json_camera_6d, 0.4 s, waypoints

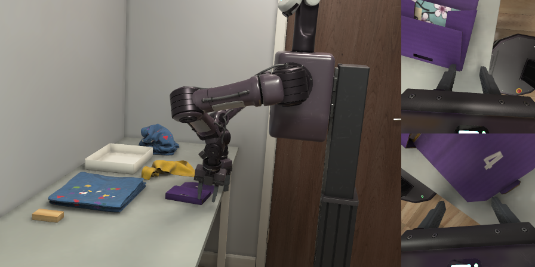R 75 218 1956, -4 97 23, -61 -21 76, 87. L 23 239 1743, -13 90 42, 97 19 -11, 44. Base. Camera 636, 5 -98 -21
{"right": {"position": [0.075, 0.218, 1.956], "rotation": [-0.791, 0.116, -0.600, -0.610, -0.207, 0.765], "gripper": 0.087}, "left": {"position": [0.023, 0.239, 1.743], "rotation": [0.179, -0.395, 0.901, 0.975, 0.194, -0.109], "gripper": 0.044}, "base": [0.000, 0.000, 0.000]}

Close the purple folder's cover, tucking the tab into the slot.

{"right": {"position": [0.075, 0.212, 1.951], "rotation": [-0.778, 0.050, -0.626, -0.622, -0.202, 0.757], "gripper": 0.086}, "left": {"position": [0.022, 0.248, 1.741], "rotation": [0.173, -0.388, 0.905, 0.978, 0.175, -0.111], "gripper": 0.044}, "base": [0.000, 0.000, 0.000]}
